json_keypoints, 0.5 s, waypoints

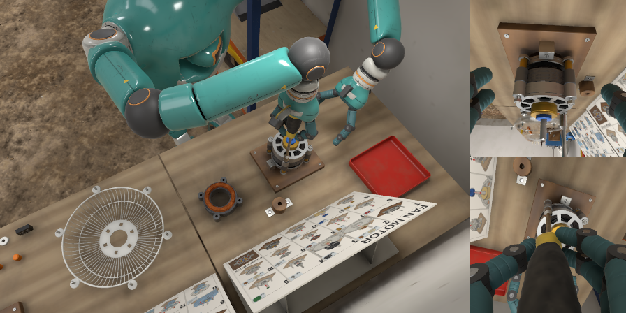R 536 -37 247, 0 1 -100, -99 -11 0, 15, tips 0 -17 145, 12 15 146, -12 16 146. L 534 111 126, -12 -56 -82, 97 -23 1, 105, tips 0 61 146, 12 -60 147, -12 -61 147. Base. Camera 777 -405 930, -37 29 -88, 66 75 -3
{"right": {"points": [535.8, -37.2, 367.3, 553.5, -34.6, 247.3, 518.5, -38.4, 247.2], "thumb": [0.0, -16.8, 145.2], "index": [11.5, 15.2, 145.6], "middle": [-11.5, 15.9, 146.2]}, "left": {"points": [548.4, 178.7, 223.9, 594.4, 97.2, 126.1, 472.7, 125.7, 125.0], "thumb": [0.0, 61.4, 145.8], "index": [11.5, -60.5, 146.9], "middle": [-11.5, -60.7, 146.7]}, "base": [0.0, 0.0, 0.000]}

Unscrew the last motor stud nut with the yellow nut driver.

{"right": {"points": [535.7, -36.7, 375.3, 545.9, -35.0, 255.3, 525.5, -37.1, 255.3], "thumb": [0.0, 5.7, 134.6], "index": [11.5, -1.9, 138.4], "middle": [-11.5, -1.0, 139.2]}, "left": {"points": [548.4, 178.5, 223.7, 594.5, 97.0, 125.9, 472.4, 125.6, 124.9], "thumb": [0.0, 62.2, 145.9], "index": [11.5, -60.6, 146.7], "middle": [-11.5, -60.9, 147.0]}, "base": [-0.2, 0.0, 0.000]}
